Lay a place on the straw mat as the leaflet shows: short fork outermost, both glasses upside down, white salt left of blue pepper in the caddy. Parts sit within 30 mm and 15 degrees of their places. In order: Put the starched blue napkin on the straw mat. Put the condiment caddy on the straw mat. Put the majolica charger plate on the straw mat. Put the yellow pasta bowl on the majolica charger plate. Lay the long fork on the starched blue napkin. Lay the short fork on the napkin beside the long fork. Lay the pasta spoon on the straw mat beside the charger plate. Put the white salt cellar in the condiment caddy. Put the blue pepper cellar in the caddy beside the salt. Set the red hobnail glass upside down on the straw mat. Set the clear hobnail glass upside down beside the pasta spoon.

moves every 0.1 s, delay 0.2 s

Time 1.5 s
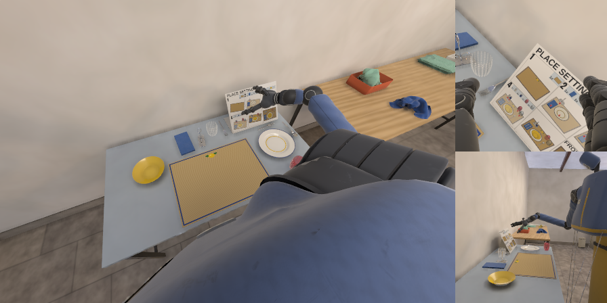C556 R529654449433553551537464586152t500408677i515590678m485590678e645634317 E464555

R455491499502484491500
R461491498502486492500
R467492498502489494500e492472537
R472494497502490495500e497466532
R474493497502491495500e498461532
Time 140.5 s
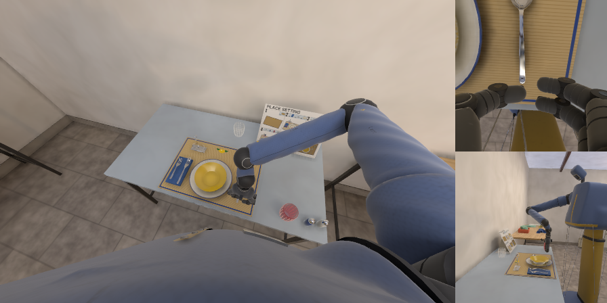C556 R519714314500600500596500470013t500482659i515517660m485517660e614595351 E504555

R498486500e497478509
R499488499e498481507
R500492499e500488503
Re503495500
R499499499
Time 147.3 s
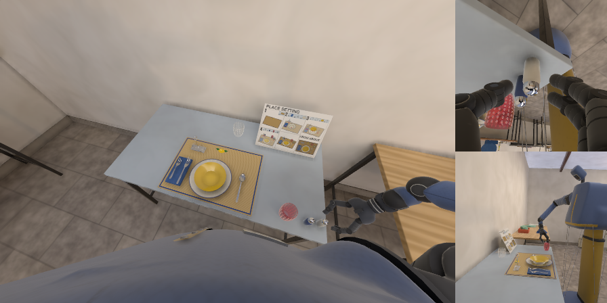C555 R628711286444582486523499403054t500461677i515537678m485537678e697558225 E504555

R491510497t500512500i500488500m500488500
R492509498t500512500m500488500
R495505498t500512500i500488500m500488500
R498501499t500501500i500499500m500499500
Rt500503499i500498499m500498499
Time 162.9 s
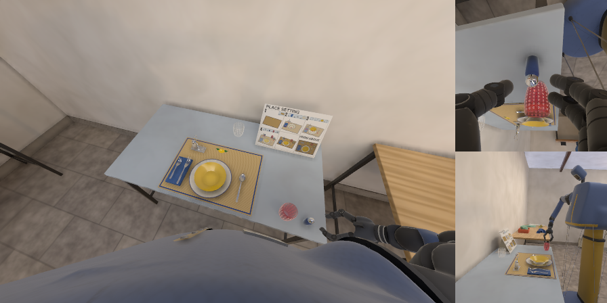C555 R618700279451582530448500415054t500461676i515538678m485538678e692541196 E504555

R489513505
R485518507
R484520508
R487518507
R490514506
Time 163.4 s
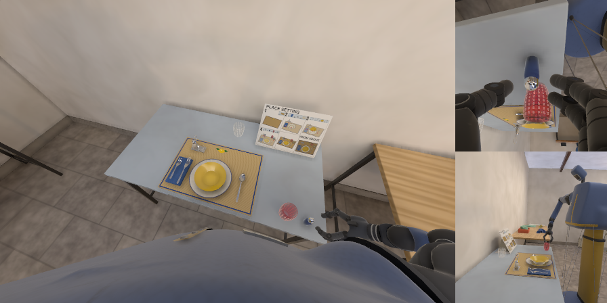C555 R614706282451582530448500415054t500461676i515538678m485538678e695548206 E504555

R491512504
R491511503t500504500i500496500m500496500
R491511503t500512500i500489500m500489500
R492509503500501500500t500512500i500489500m500489500
R495505502t500512500i500489500m500489500
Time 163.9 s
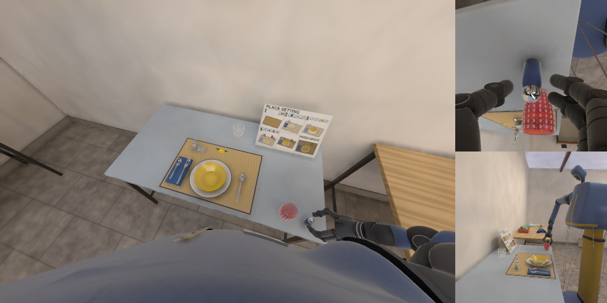C555 R609714285451582530448500415050t500463676i515536678m485536678e696554215 E504555

R498501500i500489500m500489500
Rt500505500i500496500m500496500
Rt500501500i500499500m500501500
Rt500506498i500498499m500500499
Rt500509497i500495498m500496499
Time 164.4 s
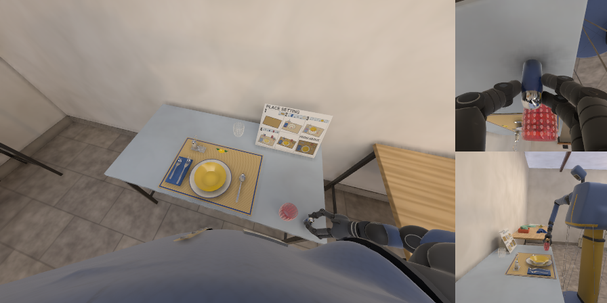C555 R608716285451582530447500415027t500474677i515524679m485523678e696556217 E504555

Rt500510496i500492497m500493498
Rt500509497
hold
hold
R499493499
R500487499501499500500
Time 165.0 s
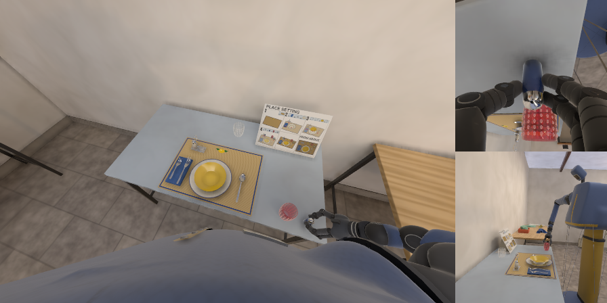C555 R608716285451582530447499415025t500476676i515525678m485523678e696556217 E504555

R500479500
R499473500
R498468499e496484471
R499464499501500501500
R499455499
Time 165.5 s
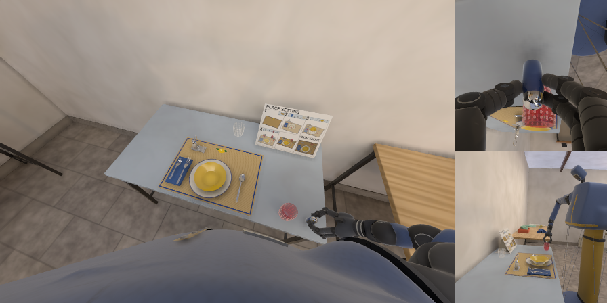C555 R608706285451582530448500415025t500476676i515525678m485523678e695549208 E504555

R498448499501500502500
R492445504502499503500e488478462
R484447511502499504500e490487472
R472455522e498498493
R462466531501500503500e505511515
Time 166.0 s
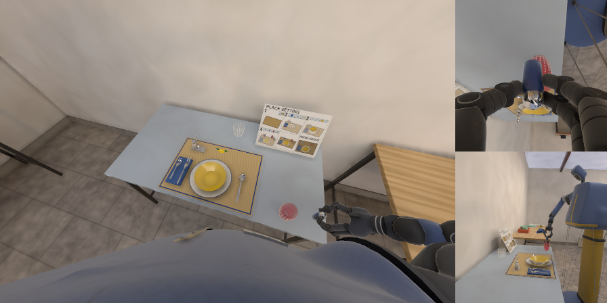C555 R604678289448579533448501415025t500476676i515525678m485523678e690539190 E504555

R455476537502499503500
R454482538502499503500
R452486538
R451488538501500502500
R451490537502500502500
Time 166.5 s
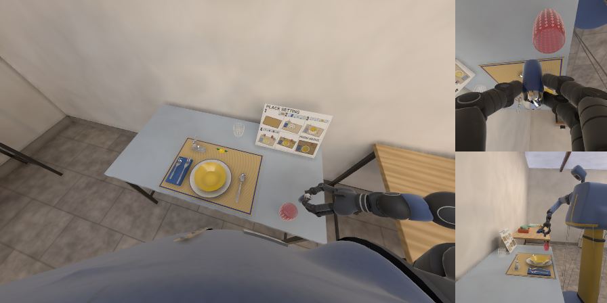C555 R580667308445576533449500414025t500476676i515525678m485523678e695548208 E504555

R451492537502500502500
R451493537501500502500
R451494537501500502500
R451495538502500502500e491523569
R451496537
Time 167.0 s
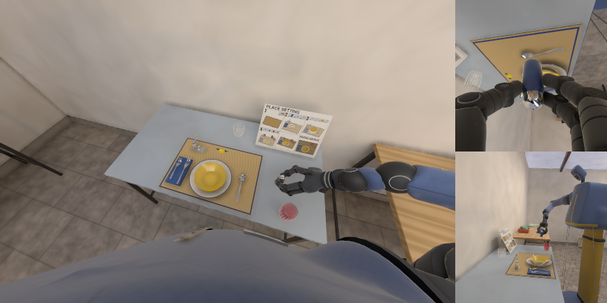C555 R555664327442574535449500414025t500476676i515525678m485523678e696564244 E504555

R451496537501500501500
R451497536501500502500
R451498538e475519564
R451500537501500502500e472515562
R451501538
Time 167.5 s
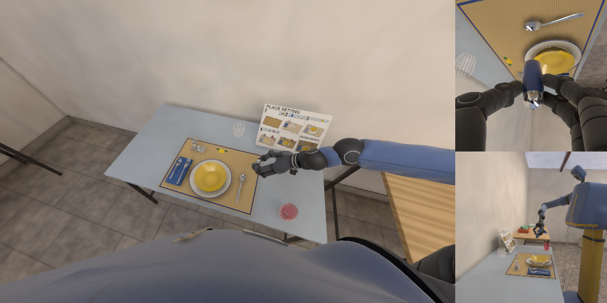C555 R533664345440572535449500414025t500476676i515525678m485523678e685575282 E504555

R452502537502500501500
R452504537502500501500
R452506537502500502500e465516546
R453508537e462515544
R453510537501501501500e463517540
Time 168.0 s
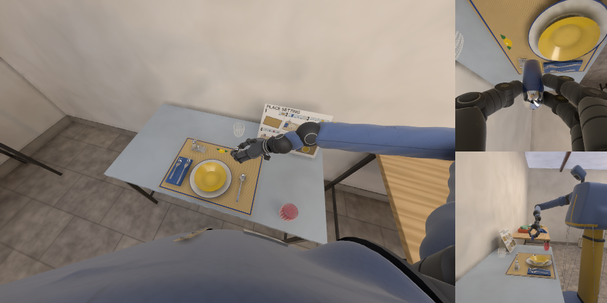C556 R506667367437569536450500414025t500476676i515525678m485523678e667584312 E504555

R453514536501501502500e460519536
R454518535502500502500e461520531
R457522534e461523527
R459527533502500501500e461525523
R459530532e461527520
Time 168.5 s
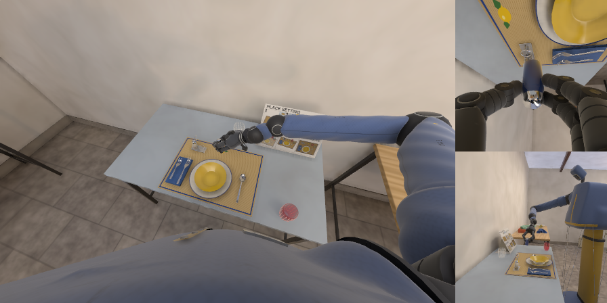C556 R482676386436567537450500413025t500476676i515525678m485523678e645593331 E504555

R461531531502500502500e461526517
R465530528e464524514
R472527524501501501500e469520510
R476526518501501501500e473519507
R480525514
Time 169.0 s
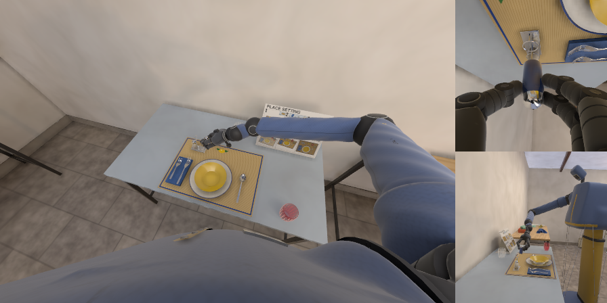C556 R463692401434565538450500413025t500476676i515525678m485523678e625605341 E504555

R487524509
R493522505
R496518502
R497515501
R498509500
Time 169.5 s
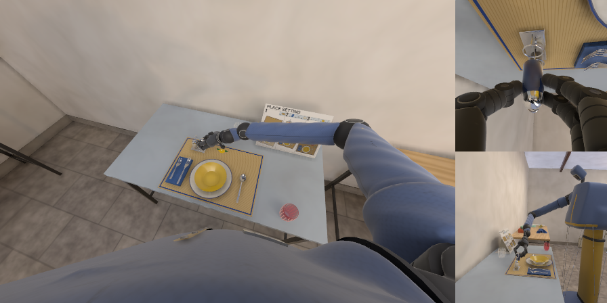C556 R458702405434564538450500414025t500476676i515525678m485523678e616612342 E504555

R499503500
hold
hold
hold
R499501499
R498503499
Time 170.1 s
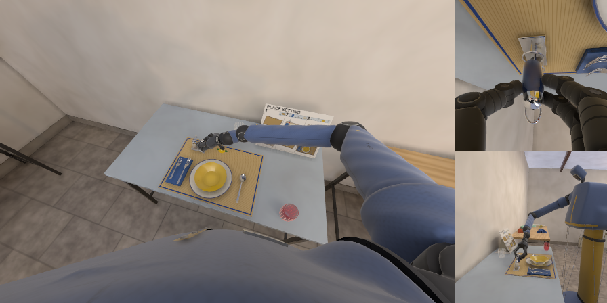C556 R458705405434564539450500414025t500476676i515525678m485523678e615614342 E504555

R498505499
R498505500
R499505499
R499504498
R500504498
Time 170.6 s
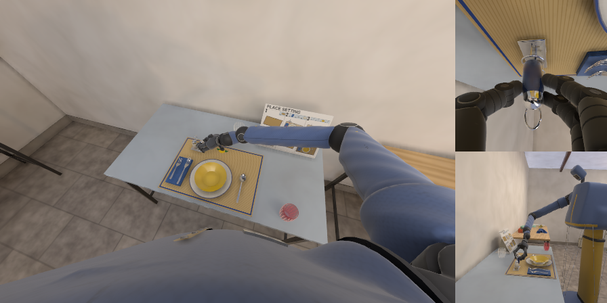C556 R457707406434564539450500414025t500476676i515525678m485523678e614616341 E504555

R501504498
R500504499499500497500
R497503500497500495500
R494502502496500493500e483488515
R494502502495500492500
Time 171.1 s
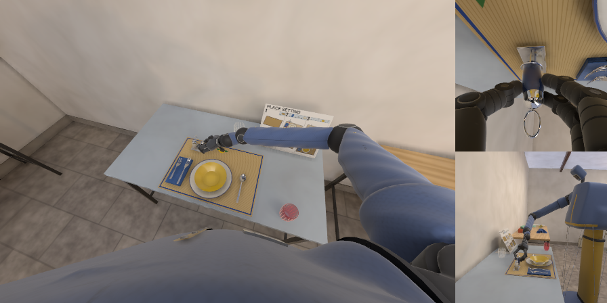C556 R457710405436567538450500414025t500476676i515525678m485523678e612616342 E504555

R494500502495500491500
R495501501495500491500
R496501502496500492500
R495502501496500494500
R496503501497500495500
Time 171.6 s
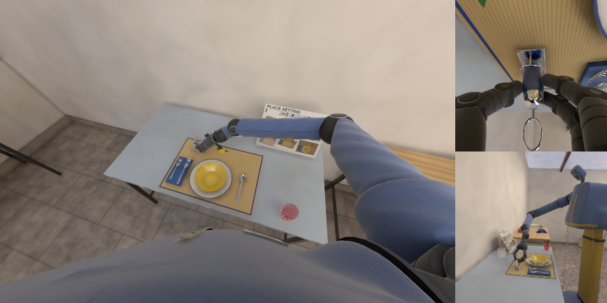C556 R455712406446578532450500414025t500476676i515525678m485523678e602610349 E504555

R497503501498500496500
R498504500
R499505500
R499503499500500499500
hold
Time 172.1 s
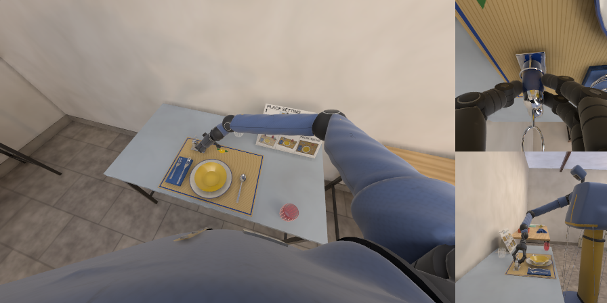C556 R455714407450581529450500414025t500476676i515524678m485523678e598609351 E504555

hold
R499499499
hold
hold
hold
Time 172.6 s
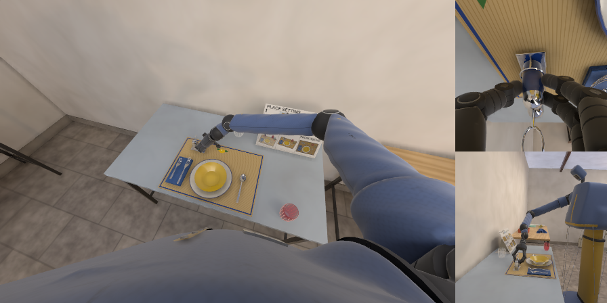C556 R455714407450582529450500414025t500476676i515524678m485523678e597608352 E504555

hold
R499499499
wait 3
Rt500506498i500494499m500495499
Rt500502500i500498500m500498500
Rt500499500i500501500m500501500
Rt500498500i500502500m500502500
Rt500497500i500503500m500504500
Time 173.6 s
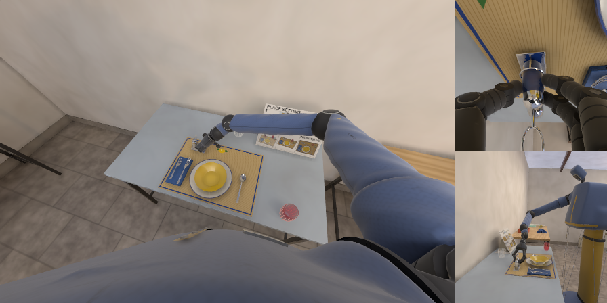C556 R455714407450582529450500414026t500475677i515525678m485523678e597608352 E504555

Rt500496500i500504500m500504500
Rt500491500i500507500m500508500
Rt500493500i500505500
hold
hold
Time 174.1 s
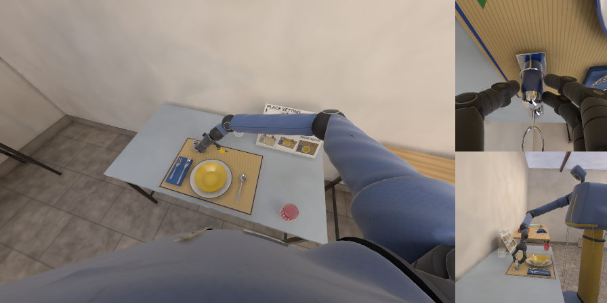C556 R455714407450582529450500414043t500466677i515532678m485532678e597608352 E504555

Ri500501500
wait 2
R502494497
R505489495
R506485495
R507483494499500500500
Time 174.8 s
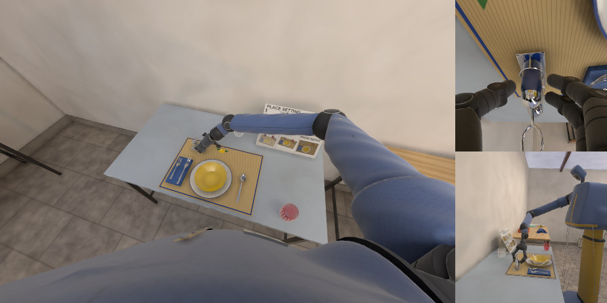C556 R456712406450582529450501414045t500465677i515533678m485533678e599607352 E504555

R510477493
R513472491499501500500
R518469488498503502500
R522469484497506504500t500496500i500504500m500504500e533490490
R528470479495508507500t500488500i500512500m500512500e541492484
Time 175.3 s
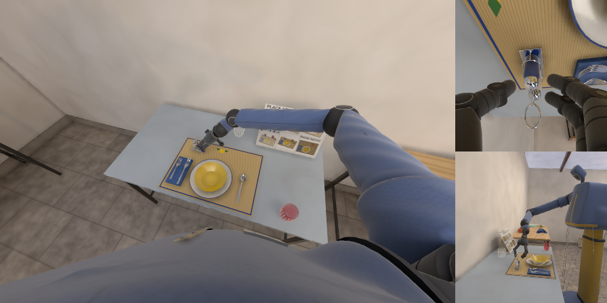C556 R462700402450582529448498415045t500465677i515533678m485533678e608602350 E504555

R531470475493510509500t500480500i500520500m500520500
R536469472490513511500t500479500i500521500m500521500
R539468469489515512500
R542469468488515513500
R543472466487515513500e557495456
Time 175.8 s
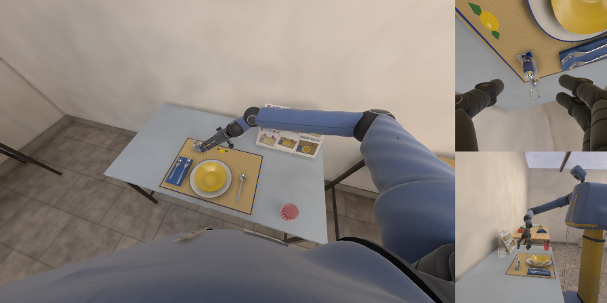C556 R479684390443577530433478429092t500442677i515556678m485556678e633600338 E504555

R545477464486514514500e559494449
R546481464486513514500e557495444
R549487463485513513500e556496438
R548489463485513513500e552492436
R549493462485512513500e549488433
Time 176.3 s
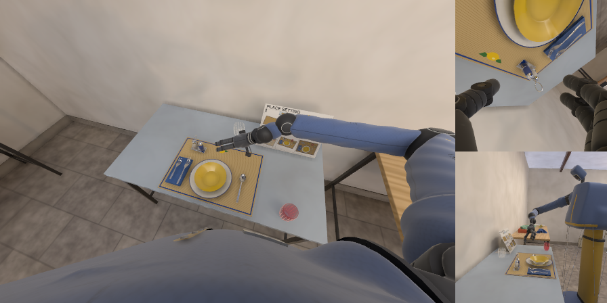C556 R505671370433569528426445460096t500440677i515558678m485558678e662597312 E504555

R549494462485511513500e546486430
R549497461485511512500e542482430
R550498461485511512500e537476430
R549500462485510512500
R549501463485509512500
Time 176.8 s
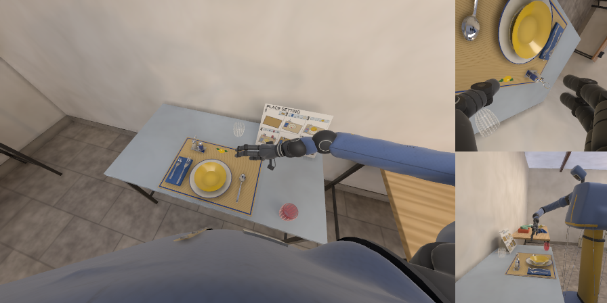C555 R528669353426562526434426490096t500440677i515558678m485558678e684589278 E504555

R549503462484509511500
R549503462484508511500
R549504462484508510500
R549506463483507510500
R549507463482507511500
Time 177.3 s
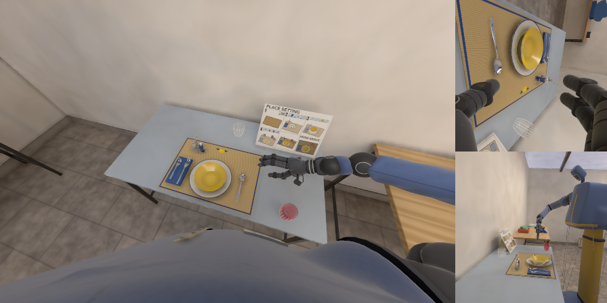C555 R557671332418553523452416526096t500440677i515558678m485558678e695574247 E504555

R549509463481508511500
R548511463480508511500
R547514463479507511500
R546518464478507511500
R546522465476507512500
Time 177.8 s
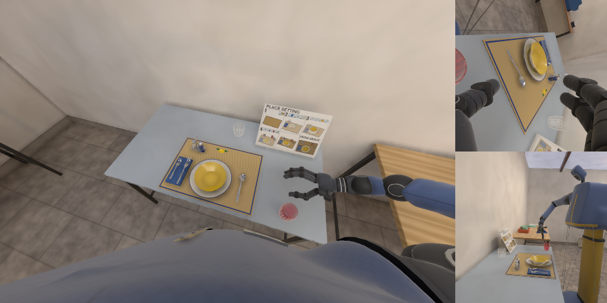C555 R580676315412545518472423557096t500440677i515558678m485558678e697559227 E504555

R543527467473506512500
R541533469471506512500
R533540474469505512500
R525546480469505512500
R515551488470504510500e495547532
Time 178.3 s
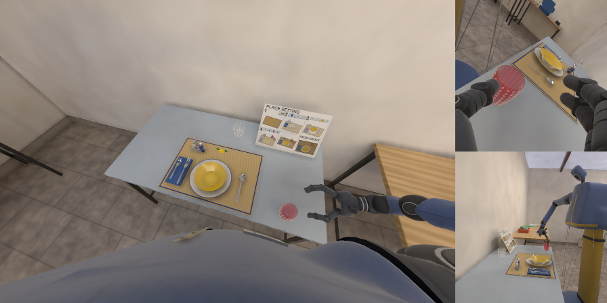C555 R602691298406532511495456590096t500440677i515558678m485558678e697561227 E504555

R507551493473502508500e493548534
R500542498479501506500
R498529499485501504500
R498514500
R498504499498500500500
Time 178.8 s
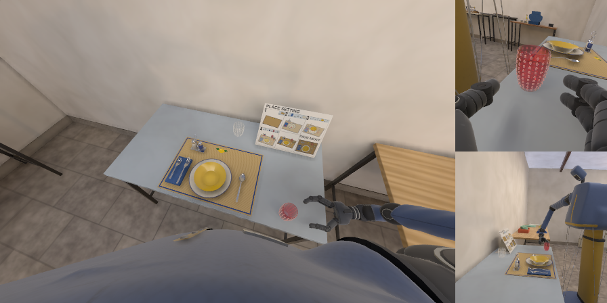C555 R606712294402520504503498600096t500440677i515558678m485558678e693581239 E504555

hold
hold
R491501501
R481504502500500499500
R472507502
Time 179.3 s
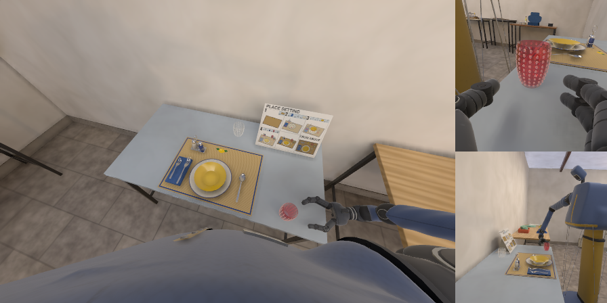C555 R605714294402520503504500600096t500440677i515558678m485558678e693583241 E504555

R469508502
R471507501
R476504501
R481503500
R482503500
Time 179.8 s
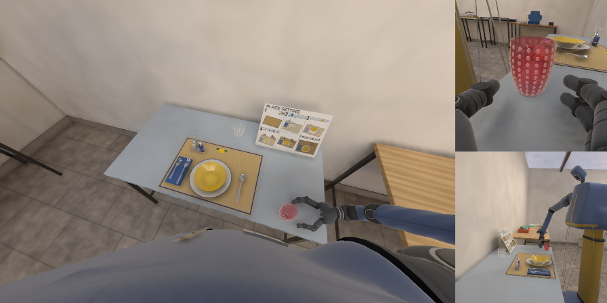C555 R592718296402521503503500600096t500440677i515558678m485558678e691589243 E504555

R482503500
R482502500t500505500i500496500m500496500
R483502500t500512500i500488500m500488500
R485502500i500488500m500488500
R490501500t500509500i500488500m500488500
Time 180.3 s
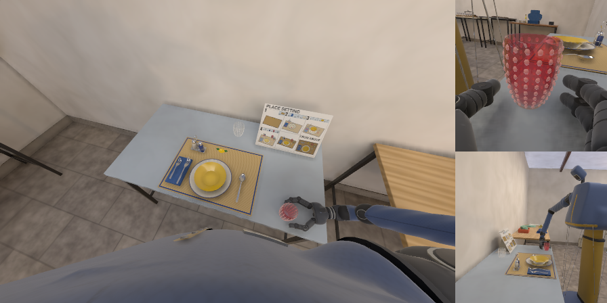C555 R582720296402521503503500600081t500448677i515551678m485551678e690593245 E504555

Rt500511500i500488500m500488500
Rt500511500i500489500m500489500
Rt500502499i500499500m500501500
Rt500505498i500495499m500500499
Rt500510497i500491498m500496498
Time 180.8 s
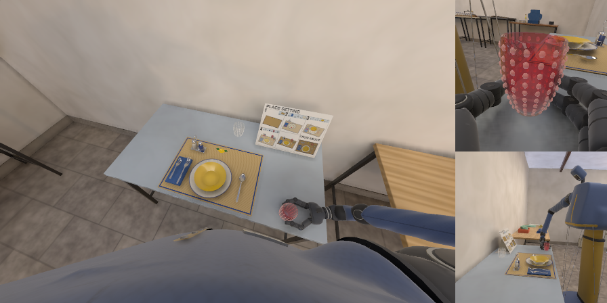C555 R580721296402521503503500600065t500454677i515544679m485540678e690595245 E504555

Rm500495499
Rt500513498i500487498m500493499
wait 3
R499492498e501494502
R499485498
R499480498501500500500
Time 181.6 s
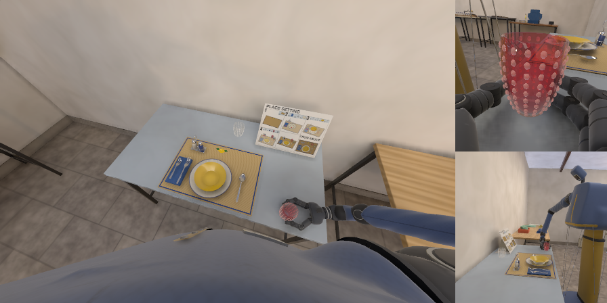C555 R580720296402521503503500600064t500455676i515544678m485539677e690594245 E504555

R498476498
R498468501502499500500
R495462505505499500500
R489463514513499500500
R483468522521499499500
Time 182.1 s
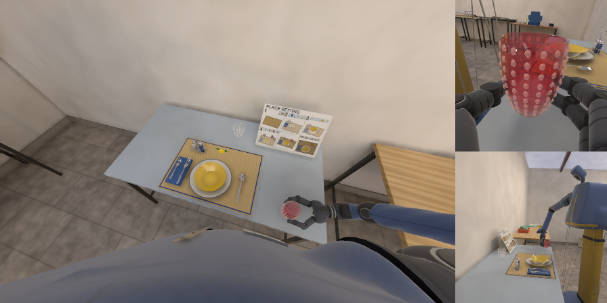C555 R580707297402521504503496600064t500455676i515544678m485539677e693584241 E504555

R478474531528499499500
R475478535532499498500
R473483537534499497500
R473485537534499496500
R474488536534499496500e496510517
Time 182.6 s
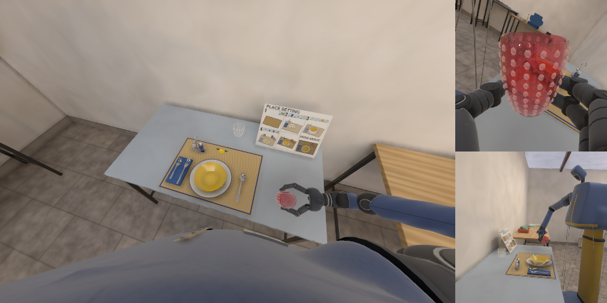C555 R569694313403521512499449586064t500455676i515544678m485539677e693583243 E504555

R474490535534499495500
R475492534533500494500
R475492534533500493500
R475493534534500492500
R475494534533500492500
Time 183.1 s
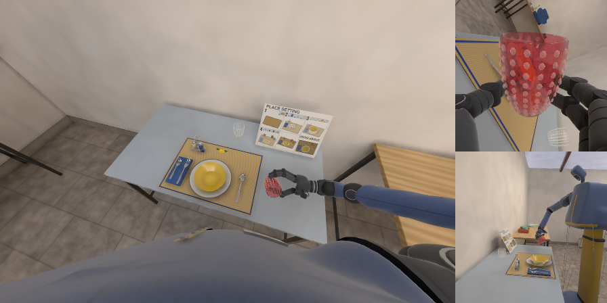C555 R556690332404520522491410542064t500455676i515544678m485539677e690590252 E504555

R475495533533500491500
R476495533532500490500e491513522
R475495533532500489500e490513524
R475496534532500489500e488515524
R474497534532500488500e487516524
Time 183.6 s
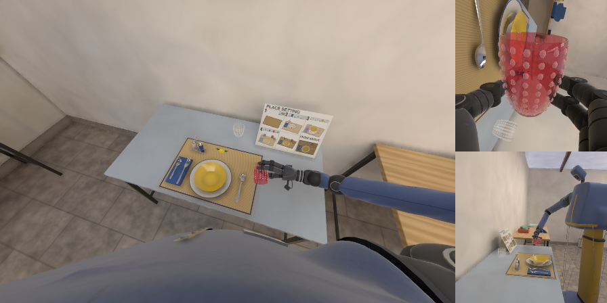C555 R542688352407519533473406478064t500455676i515543678m485539677e685598263 E504555

R474499535532500487500
R474500536531500487500
R473501537531500486500
R472502538530500486500
R471505540530501485500e477517533
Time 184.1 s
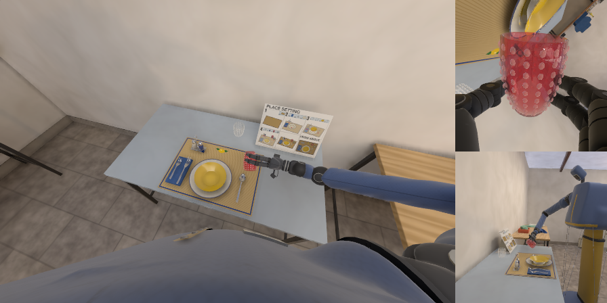C555 R530688369411518541458437435064t500455676i515543678m485539677e677607277 E504555

R470509541529501485500e474518535
R470513541528501485500e471519535
R476516534522501487500e474518528
R482517524516501490500
R489520515510501493500
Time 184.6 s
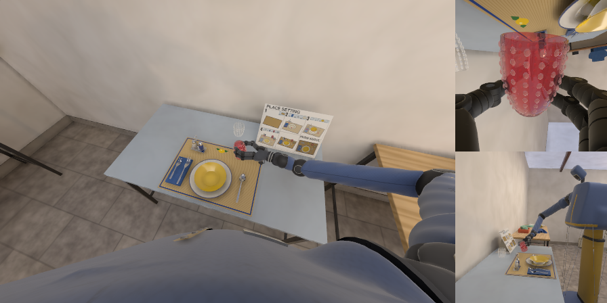C556 R516695391415517550448490415064t500455676i515544678m485539677e664617294 E504555

R493521509507501496500
R496521505
R498518501501500499500
R498511500
R499503499
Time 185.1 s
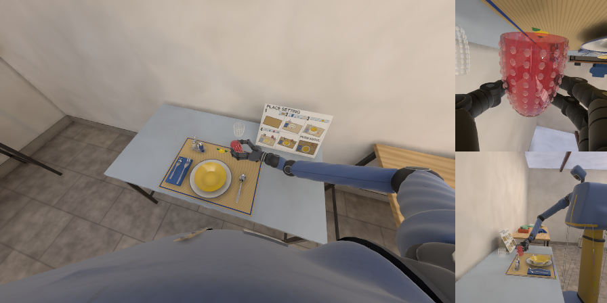C556 R513704395416517552448500415064t500455676i515544678m485539677e657624298 E504555

R500499499500501499500
hold
hold
Rt500511499i500489498m500495500
R499500500t500510499i500490498m500496500
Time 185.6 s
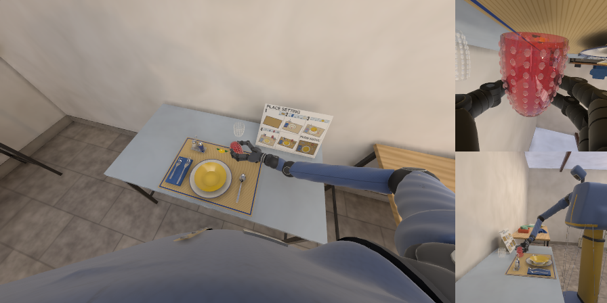C556 R513705395416517552447501415064t500455676i515544678m485539677e656624298 E504555

R499502500t500509500i500491499
R499504499t500508499m500497500
R499504499i500492499
R499503499t500507499m500498500
R499502500
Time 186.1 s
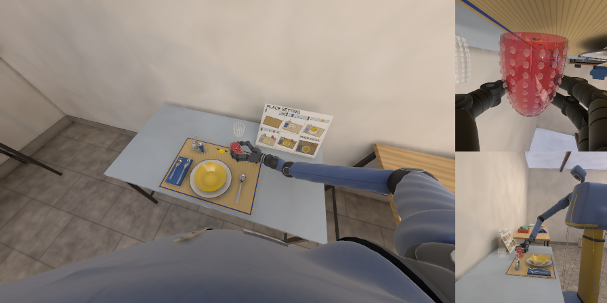C556 R513708395416517552447501415064t500455677i515544678m485539678e656625298 E504555

R499502500
R499498499
Rt500506499
hold
hold
